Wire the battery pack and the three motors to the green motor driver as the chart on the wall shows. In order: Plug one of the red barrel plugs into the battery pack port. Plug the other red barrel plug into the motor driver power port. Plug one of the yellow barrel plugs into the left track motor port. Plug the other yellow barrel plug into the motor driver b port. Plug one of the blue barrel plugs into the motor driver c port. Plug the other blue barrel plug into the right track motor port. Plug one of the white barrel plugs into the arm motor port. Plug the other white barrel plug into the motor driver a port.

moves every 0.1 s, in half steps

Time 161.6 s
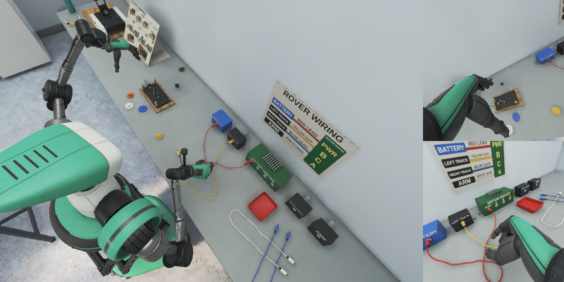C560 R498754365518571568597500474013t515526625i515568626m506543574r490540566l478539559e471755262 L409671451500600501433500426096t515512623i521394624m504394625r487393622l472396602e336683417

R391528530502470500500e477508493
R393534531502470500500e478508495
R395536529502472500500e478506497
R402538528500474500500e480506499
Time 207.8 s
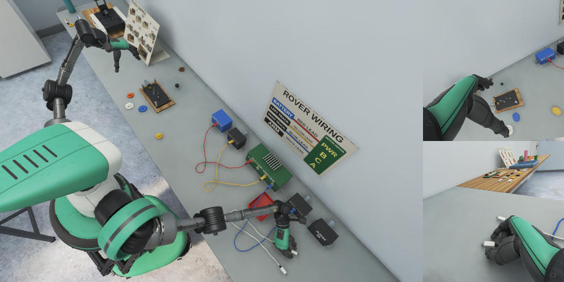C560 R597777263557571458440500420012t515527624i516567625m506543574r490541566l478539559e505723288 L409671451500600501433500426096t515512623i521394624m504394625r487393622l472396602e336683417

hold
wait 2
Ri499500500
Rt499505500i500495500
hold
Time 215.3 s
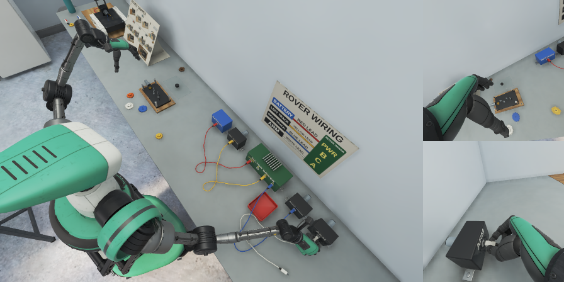C560 R623768274562571532544501410000t514536624i516557626m507545564r490543557l478542552e497737272 L409671451500600501433501426096t515512623i521394624m504394625r487393622l472396602e336683417

R505502521500504500500
hold
hold
hold
R508502517502496500500
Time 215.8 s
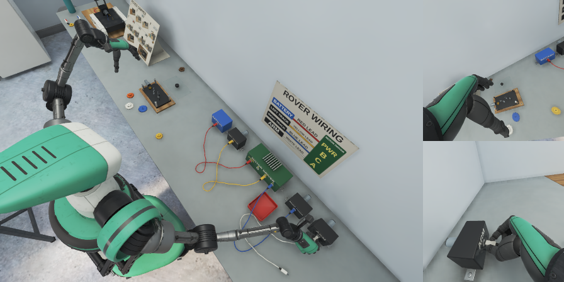C560 R623768275563572530542501409000t514537624i516558626m507545563r490543556l478542551e497736274 L409671451500600501433501426096t515512623i521394624m504394625r487393622l472396602e336683417

R512502520502494500500
R513502522
R513506522t508533484r500500499
R513506524500496498500t507534482
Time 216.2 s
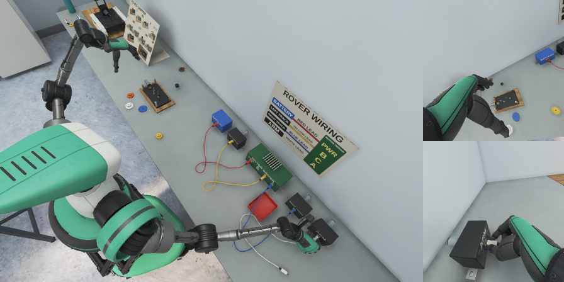C560 R624768276562572531543501410000t511539623i515559627m507545563r490543556l478542551e498735274 L408671450500600501433501426096t515512623i521394624m504394625r487393622l472396602e336683417

R513508522
R511508522
hold
Rt510530484
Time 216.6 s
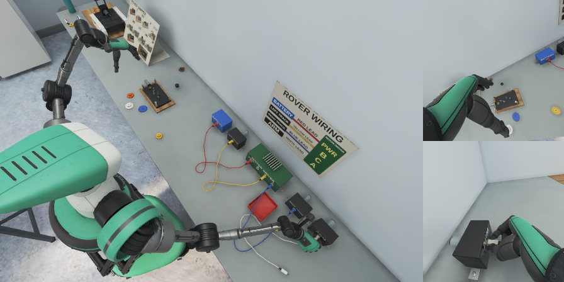C560 R625768277563571531544500410000t509542622i515562627m507545563r490543556l478542551e499735275 L409671451500600501433501426096t515512623i521394624m504394625r487393622l472396602e336683417

hold
hold
R504504502t505516494i504477492
R503502490t499500500i500499500
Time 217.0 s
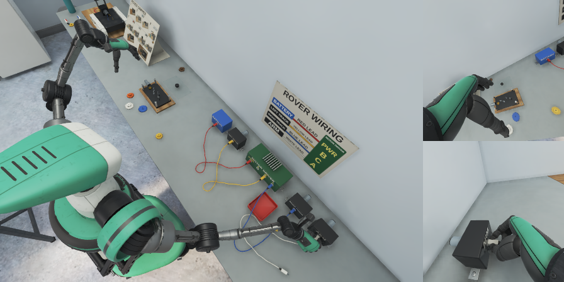C560 R625768277563571531544500410000t509541622i516562627m507545563r490543556l478542551e499735274 L408671451500600501433501426096t515512623i521394624m504394625r487393622l472396602e336683416

R503502490t499500500i499501500
R503500494t500500499i499502500
R499496494t501500499i500503499
R493488491t501499499i500503499
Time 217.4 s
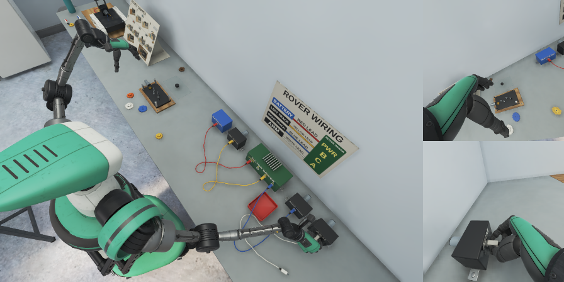C560 R625768276562571532545501411002t508537623i515564627m507545563r490543556l478542551e499735274 L409671451500600501433500426096t515512623i521394624m504394625r487393622l472396602e336683416

R483474488500502500500t503492500i499506499m500499504r500498503l500499503
R474460484500504500500t505490501i499504499r500499503
R458454480500516500500t506491501i500501499m500498505r500498506l501498506
R446458479500528500500t503496501m500500506r500499504l500499503
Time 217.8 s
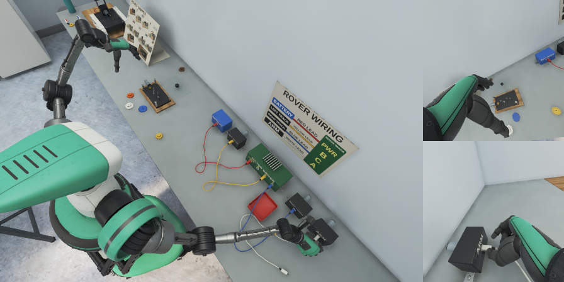C560 R620761272564571529541501409013t513527623i515568625m507543567r490542560l478540554e495739272 L409671451500600501433500426096t515512623i521394624m504394625r487393622l472396602e336683417

R440468480500538500500i500499500
R444478483500542500500i500499500m500501504r500500502l500500502
R445484485500544500500r500500502e486514518
R445488485500544500500t501501500m500500502r500500502
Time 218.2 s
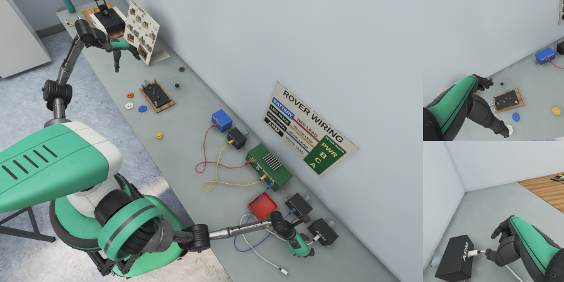C560 R609756268569571511515501401014t514526624i515567625m507544573r490541563l478540557e490744275 L409671451500600501433500426096t515512623i521394624m504394625r487393622l472396602e336683417

R446494483500542500500r500500502l501500502
R447498485500542500500
R447504485500544500500
R447510485500544502500r500499501
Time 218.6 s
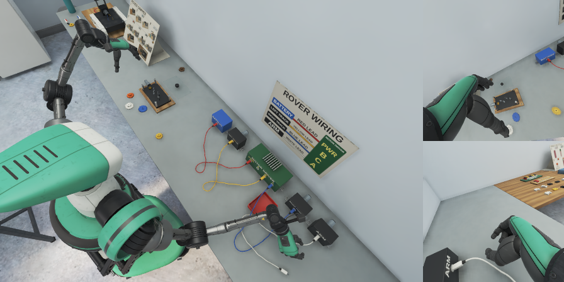C560 R598755263570571490486501401013t515527624i515567625m507543574r490541565l479539559e488746279 L409671451500600501433500426096t515512623i521394624m504394625r487393622l472396602e336683417

R448516483500542502500
R450520483500542500500
R450524483500544500500
R449526485500544500500
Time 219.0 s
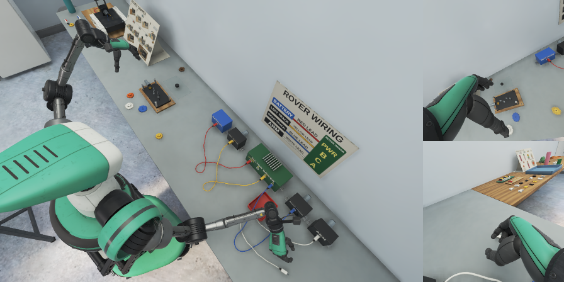C560 R588759259564571471458501409013t515527624i515567625m507543574r490540566l479539559e487746283 L409671451500600501433500426096t515512623i521394624m504394625r487393622l472396602e336683417

R449530485500542502500
R452530484500540502500
R460526485500534500500
R467522488500528500500e501494524
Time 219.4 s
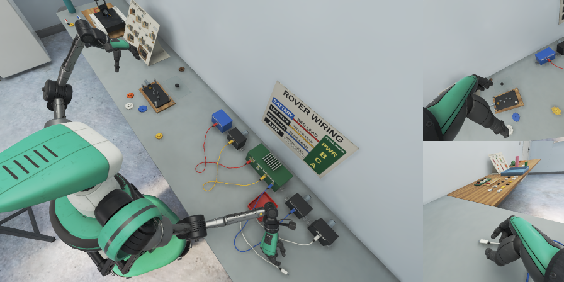C560 R578764256553571455435500424013t515527624i515567625m507543574r490540566l479539559e486745285 L409671451500600501433500426096t515512623i521394624m504394625r487393622l472396602e336683417

R477516493500520500500e501492526
R484510496500514500500e501492522
hold
hold
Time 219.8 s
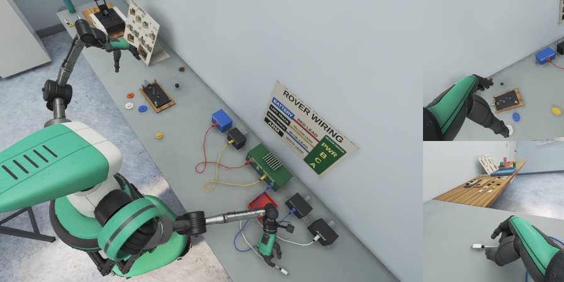C560 R574767254548571449428500431013t515527624i515567625m507543574r490540566l479539559e486744290 L409671451500600501433500426096t515512623i521394624m504394625r487393622l472396602e336683417

hold
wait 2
R505502493
R512508483
R526516467500498500500
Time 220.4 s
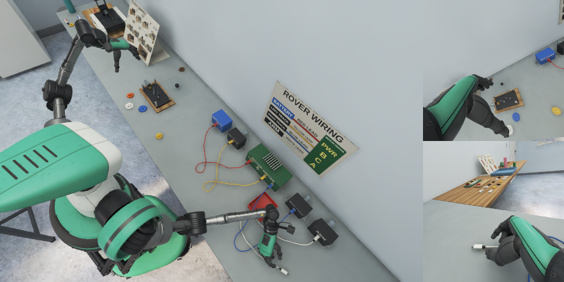C560 R575767253548571449428500431013t515527624i515567625m507543574r490540566l479539559e487744289 L409671451500600501433500426096t515512623i521394624m504394625r487393622l472396602e336683417

R536522458
R533530460
R524536471
R514534484500498500500
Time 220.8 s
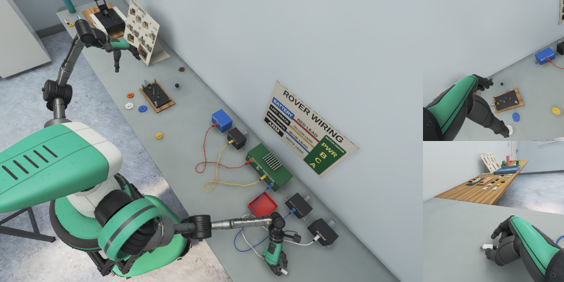C560 R582773246549571450428500431013t515527624i515567625m507543574r490540566l479539559e493740285 L409671451500600501433500426096t515512623i521394624m504394625r487393622l472396602e336683417

R505526493
R500518500
R500512500
hold
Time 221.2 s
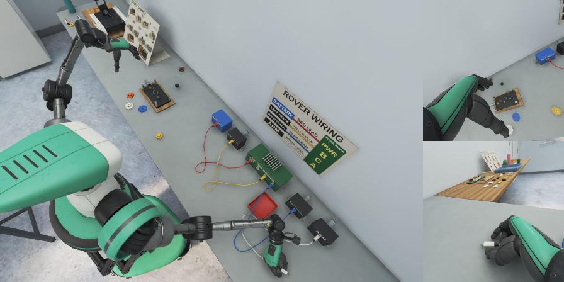C560 R582777245549571450428500430013t516527624i515567625m507543574r490540566l479539559e493740284 L409671451500600501433500426096t515512623i521394624m504394625r487393622l472396602e336683417

Rt500502500i500497500
Rt500506499i501493499m500500498r500501498l500500499
Rt500511498i501488497m500500497r500500497l500500497
Rt500508498i501491497m500500497r500500497
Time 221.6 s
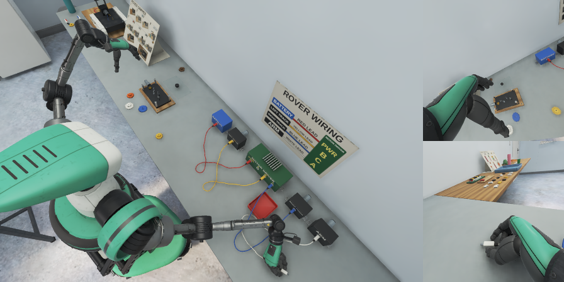C560 R582777245549571450429500430007t516531624i516563625m507543572r490540565l479540559e493740284 L409671451500600501433500426096t515512623i521394624m504394625r487393622l472396602e336683417

Rt499494501i499506501m499500502r500500502l500500502
Rt498491502i499509502m499500502r500500502l500500502
Rt498493502m500500503r500500502l500500503
R500504502t498503501i499499501l500500501
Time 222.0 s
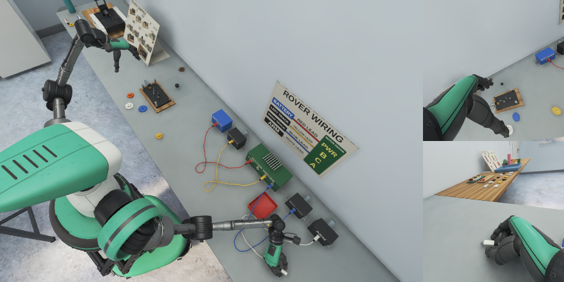C560 R582777245549571450429500430011t516528624i516565625m506543573r490540565l479539559e493740284 L409671451500600501433500426096t515512623i521394624m504394625r487393622l472396602e336683417

R499502504t498506500
R499500504t499507500i500495500
Rt499506500i500493500
Rt499505500i501494500
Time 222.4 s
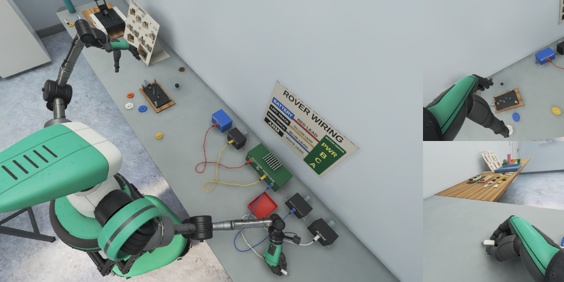C560 R582777245549571450429500430003t516534625i515562626m507543574r490540566l479539560e493740284 L409671451500600501433500426096t515512623i521394624m504394625r487393622l472396602e336683417

Rt499502499i500498499
Rt500508497i502492497m500500499r500500499l500500499
Rt500513496i502487496m500500497r500500497l500500497
Rt500510498i502490498
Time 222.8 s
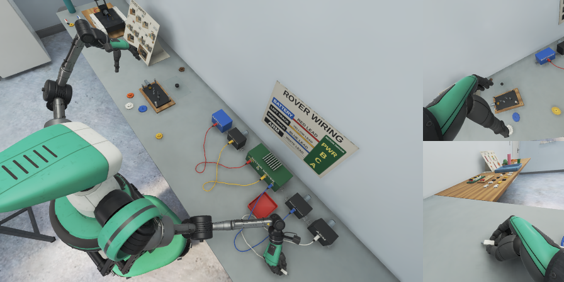C560 R582777245549571450429500430001t516535625i516560625m507543574r490540565l479539559e493740284 L409671451500600501433500426096t515512623i521394624m504394625r487393622l472396602e336683417

Ri501492498m500500497r500500497l500500497
Rm500500497r500500497
R500500500t499508498m500500497l500501498
R500494500m500500497r500501498l500501498
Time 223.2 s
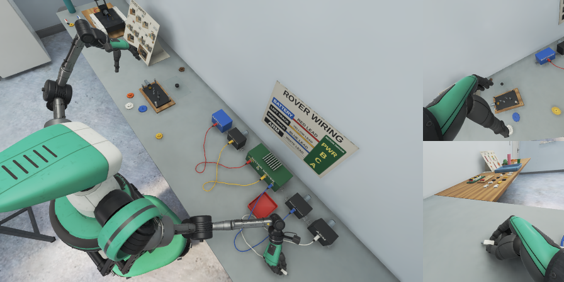C560 R582777245549571450429500430001t516536625i516559626m507544569r490540561l479540555e493740284 L409671451500600501433500426096t515512623i521394624m504394625r487393622l472396602e336683417

R500486500m500500497
R498468502r500501499
R497452508500498500500r500501499
R490434527502492500500
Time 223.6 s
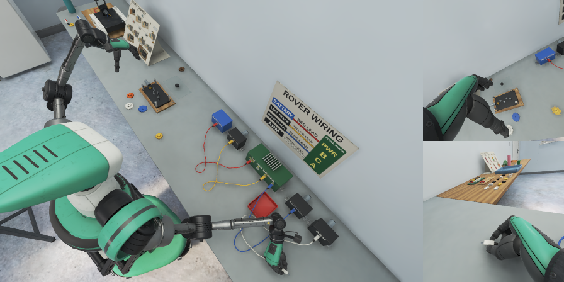C560 R582771246549572450429500430001t515536625i516559626m507544566r490541559l478540554e492740285 L409671451500600501433500426096t515512623i521394624m504394625r487393622l472396602e336683417

R484424548504484499500
R477422568504476497500
R473426581504472497500t500510497i501491497
R470430589504470499500t501511497i502489497m500501499r499501499l500501499
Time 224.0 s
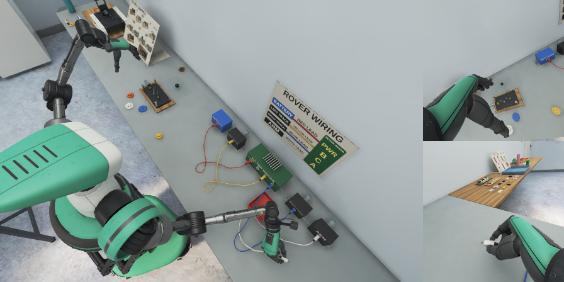C560 R578756259557572461440504420001t515536625i516559626m507544566r490541559l478540554e485745290 L409671451500600501433500426096t515512623i521394624m504394625r487393622l472396602e336683417

R470436593506470499500t501512496i502488496m500501498r499501498l500501498
R469446597506468499500t501514496i502487496m500501498
R469456601506466497500t501515495i502486495m500500498r500501498
R468468605508464499500i502485495l500500499
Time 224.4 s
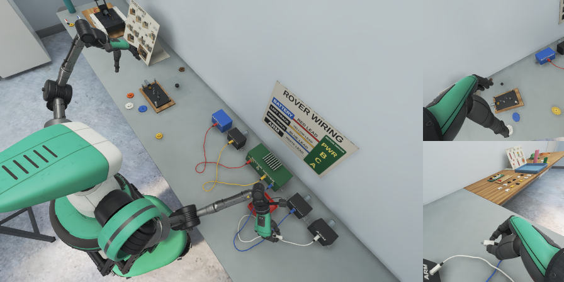C560 R572745279565573478460508409001t515536625i516559626m507545564r490542557l478541552e478748297 L409671451500600501433500426096t515512623i521394624m504394625r487393622l472396602e336683417

R468478607508464499500
R468488607508464499500e463510519
R468496609508464499500t501511496i502489496e472514498
R468506609508462501500t501510497i502490497e477514491
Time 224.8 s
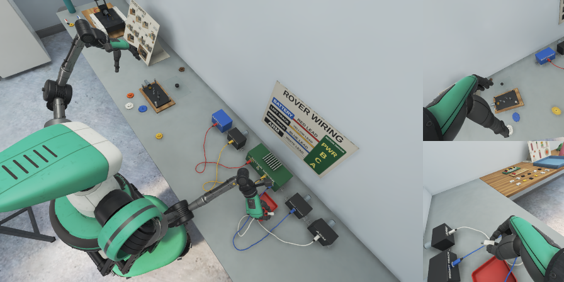C560 R567742298568573496481513403001t515536625i516559626m507545563r490543556l478541551e470750301 L409671451500600501433500426096t515512623i521394624m504394625r487393622l472396602e336683417

R470516607508464501500t501511496i502489496e482514486
R470528605508464501500t501513496i501488496e481514488
R471536603508466501500t501514496i501487496e486512482
R471548601508468503500t501515495i502486495e481512489
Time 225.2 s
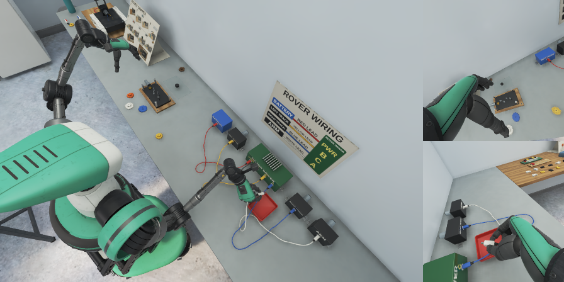C560 R559747324566573519508518402001t515536625i516559626m507545563r490543556l478541551e466753298 L409671451500600501433500426096t515512623i521394624m504394625r487393622l472396602e336683417

R475554598508470503500e481508493
R476562596508470503500e487508488
R480560590506472503500t502515495e505506478
R492560578506476503500e524502473
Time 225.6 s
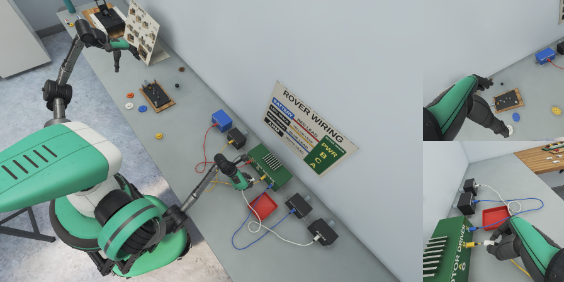C560 R554757341560573533525522406001t515536625i516559626m507545563r490543556l478541551e465754296 L409671451500600501433500426096t515512623i521394624m504394625r487393622l472396602e336683417

R506554561506480503500e536496474
R519542541504484502500e539492477
R521530525502490500500e537490481
R519518512502494500500e528490485
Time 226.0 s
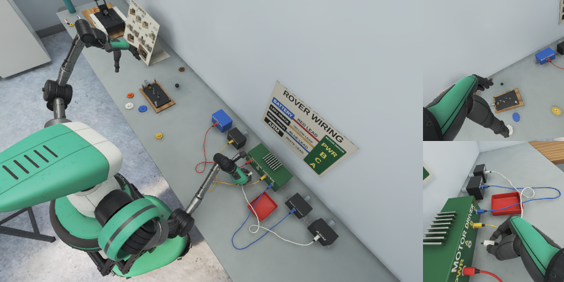C560 R556767353554573542536525410001t515536625i516559626m507545563r490543556l478541551e472753292 L409671451500600501433500426096t515512623i521394624m504394625r487393622l472396602e336683417

R511508506e520492488
R506502501t501514496i502487496m500501499
Rt501510497i502490497
Rt501508498i501492498m500500501r500500501l501500501
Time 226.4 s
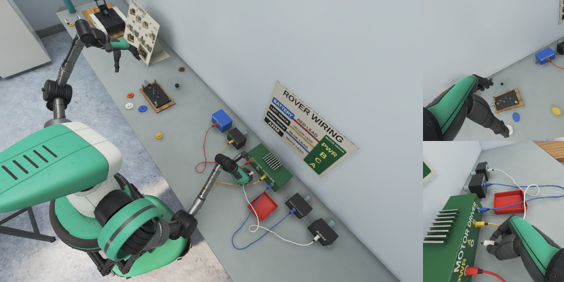C560 R557768354553572543538526411001t515536625i516559626m507545563r490543556l478541551e474752290 L409671451500600501433500426096t515512623i521394624m504394625r487393622l472396602e336683417

Rm500499503r500499502
Rl501499502
R500500498
hold
hold
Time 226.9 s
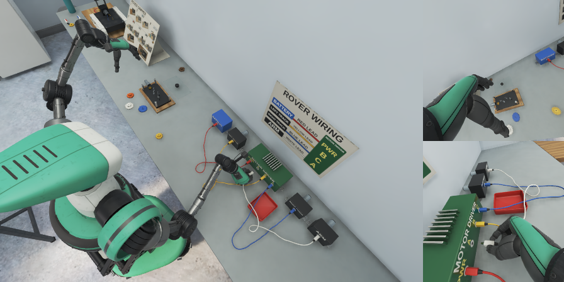C560 R557769354553572544538526411001t515536625i515559626m507544565r490542558l479541553e474752290 L409671451500600501433500426096t515512623i521394624m504394625r487393622l472396602e336683417

R502498500
R507498505500496500500e511496495
R517498510500492498500e519492492
R520498515502492498500e525490495
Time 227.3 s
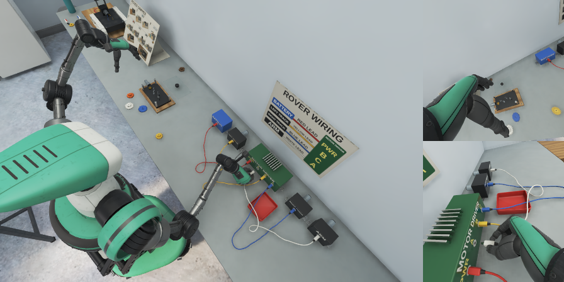C560 R560768356553572545541525412001t515536625i515559626m507544565r490542558l479541553e476751290 L409671451500600501433500426096t515512623i521394624m504394625r487393622l472396602e336683417

R518498514502496500500e522488501
R515500510
R513498510
R511498507
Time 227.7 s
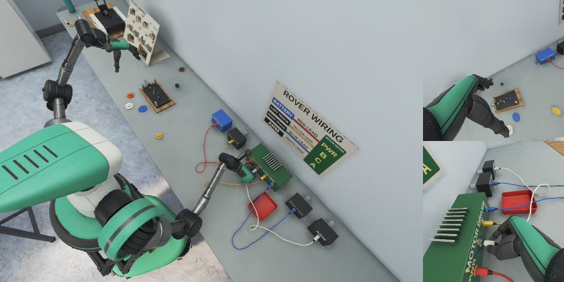C560 R563768358552572546541526413001t514536625i515559626m507544565r490542558l479541553e479749291 L409671451500600501433500426096t515512623i521394624m504394625r487393622l472396602e336683417

R507498507
R505500507
Rt503509498i502490497
Rt503510497i502488496
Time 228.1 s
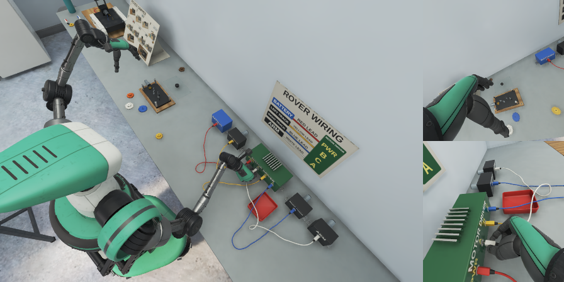C560 R563768359552572546541526413001t513536625i516560626m507544565r490542558l479541553e480748292 L409671451500600501433500426096t515512623i521394624m504394625r487393622l472396602e336683417

Rt503511497i502487496m500500499r500501499l500501499
Rt504512496i502486495m500500498r500501498
Rt504513496i503485495l500501498
Rt504514495
Rr500500499
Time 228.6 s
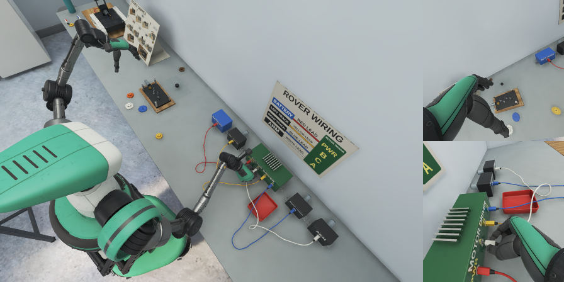C560 R563768359552572546541526413000t514537625i516559626m507544564r490543557l478542551e480748292 L409671451500600501433500426096t515512623i521394624m504394625r487393622l472396602e336683417

Rt504513496m500501499
Rt505522492i504476490m499500500l500500501
Rt506533484i506465481r500500501
R503498506t507536481i508463479
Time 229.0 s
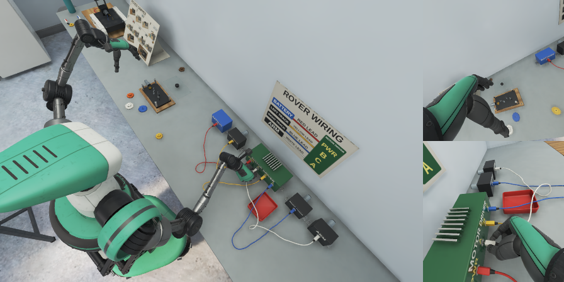C560 R563768359552572546541526413000t514537624i516559626m506545563r490543557l478542552e480748292 L409671451500600501433500426096t515512623i521394624m504394625r487393622l472396602e336683417

R502496512500502500500r500500499l501500500
R502496516500504500500t508535482m500501499l501500499
R504498519
R506496517
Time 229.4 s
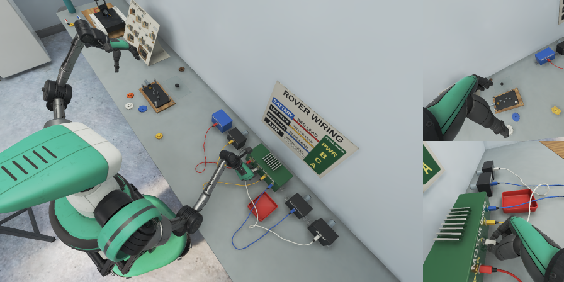C560 R563768360553573544539526412000t514539624i515560626m506545563r490543556l478542551e480747294 L409671451500600501433501426096t515512623i521394624m504394625r487393622l472396602e336683417

R506498515
hold
hold
Rt507533483
hold
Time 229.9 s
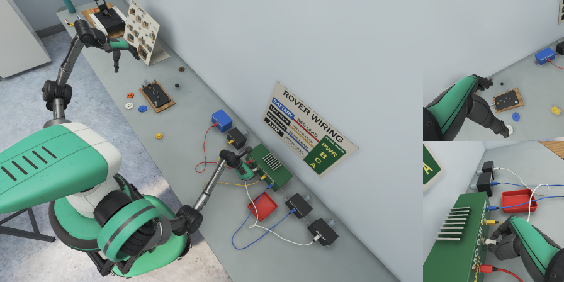C560 R563768360553573544539526411000t514539624i515560626m506546563r490543556l478542551e480747295 L408671451500600501433501426096t515512623i521394624m504394625r487393622l472396602e336683417

R510498513502494498500
R514498514502488498500
R516498516
R514502516t507533482
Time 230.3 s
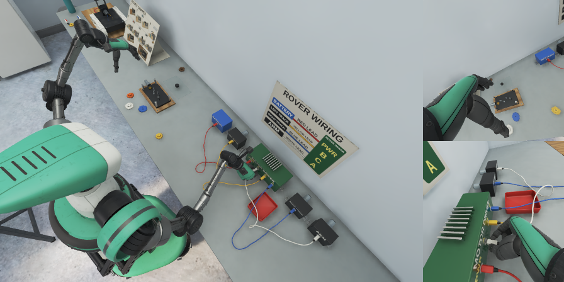C560 R564767361551573546542526413000t511541623i515561626m506546563r490543556l478542551e481747294 L408671450500600501433501426096t515512623i521394624m504394625r487393622l472396602e336683417

R512502518
R512502520
hold
Rt509530485
